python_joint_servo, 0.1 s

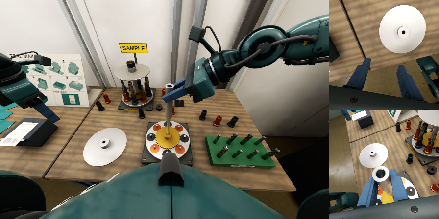R joints 138 41 -125 128 -43 22 -22, 363 2 288, 14 76 -64, 98 -19 0, 23. L joints 146 86 -126 124 -75 104 9, 319 370 232, 0 0 -100, -50 -87 0, 50. Torso joints 409. Base. Camera 110 3 487, 69 3 -72, 4 -100 0
right.servo_j([2.412, 0.718, -2.175, 2.229, -0.753, 0.383, -0.386])
right.gripper.move(0.023)
left.servo_j([2.546, 1.497, -2.191, 2.163, -1.315, 1.822, 0.156])
left.gripper.move(0.050)
torso.move(0.409)
base.move(0.000, 0.000, 0.000)

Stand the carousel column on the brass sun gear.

right.servo_j([2.371, 0.694, -2.242, 2.257, -0.817, 0.291, -0.388])
right.gripper.move(0.000)
